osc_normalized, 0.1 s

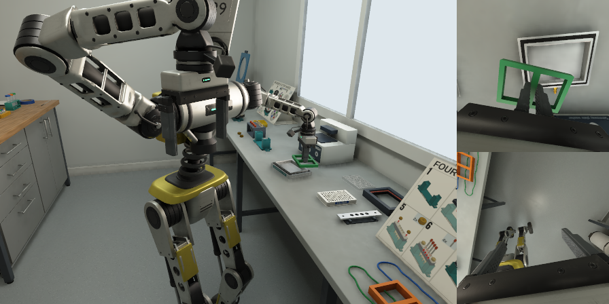R 356 -315 432, 0 0 -100, 0 -100 0, 110. L 138 539 77, 0 0 -100, -72 69 0, 11. Base. Camera 740 -666 604, -62 70 -35, 75 67 0

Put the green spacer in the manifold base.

[0.000, 0.000, 0.000, 0.000, 0.000, 0.000, -1.00, -0.088, -0.010, -0.012, 0.000, -0.002, 0.109, 0.86, 0.000, 0.000, 0.000]
